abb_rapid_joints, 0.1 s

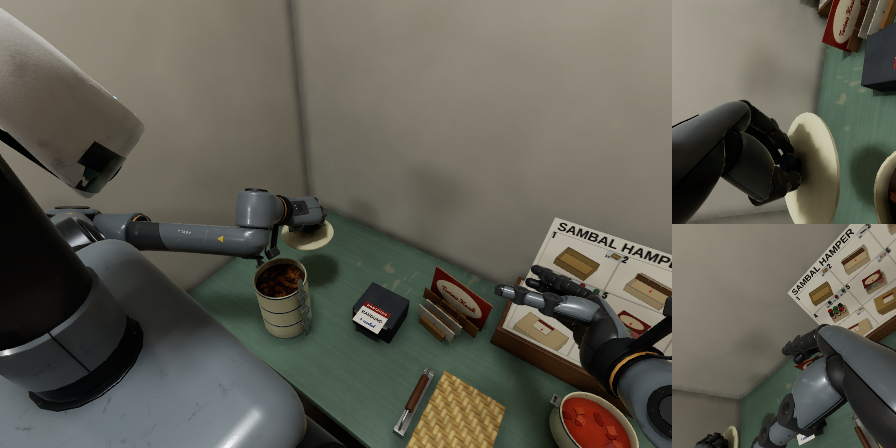R joints -6 35 26 122 -96 71 -114, 472 -219 1247, 19 96 -19, 88 -26 -41, 96, tips 17 -13 122, 29 106 123, 6 107 125, -18 107 121. L joints 6 69 -33 137 8 -65 27, 514 260 1081, 35 45 -82, -85 52 -8, 19, tips 18 -29 123, 25 -65 125, 6 -64 124, -14 -60 121. Torso joints 793. Base. Camera 73 -209 1627, 58 49 -65, 63 -78 -3
T_ROB_R: MoveAbsJ [-6.2,34.6,25.6,122.3,-95.6,71.2,-113.7], vmax, fine, tool0;
T_ROB_R: g_MoveTo 96.0;
T_ROB_R: Set_thumb [16.8,-12.7,121.9];
T_ROB_R: Set_index [29.1,106.0,123.5];
T_ROB_R: Set_middle [5.6,107.0,124.6];
T_ROB_R: Set_ring [-18.0,106.8,121.1];
T_ROB_L: MoveAbsJ [6.2,69.3,-32.7,136.6,7.9,-64.9,26.8], vmax, fine, tool0;
T_ROB_L: g_MoveTo 18.8;
T_ROB_L: Set_thumb [17.5,-29.0,122.9];
T_ROB_L: Set_index [25.1,-64.8,124.8];
T_ROB_L: Set_middle [5.6,-63.9,123.8];
T_ROB_L: Set_ring [-13.7,-59.7,120.7];
Set_torso [793.1];
Set_base [0.0,0.0,0.0];

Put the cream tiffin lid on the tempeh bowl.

T_ROB_R: MoveAbsJ [-6.8,34.5,26.2,122.9,-95.3,71.3,-113.8], vmax, fine, tool0;
T_ROB_L: MoveAbsJ [5.5,69.7,-32.4,137.4,7.5,-65.1,27.1], vmax, fine, tool0;
T_ROB_L: g_MoveTo 4.2;
T_ROB_L: Set_thumb [21.8,-59.3,110.7];
T_ROB_L: Set_index [23.1,-44.3,117.2];
T_ROB_L: Set_middle [5.6,-54.7,120.5];
T_ROB_L: Set_ring [-14.0,-60.4,120.7];
Set_base [-6.0,0.0,-0.2];
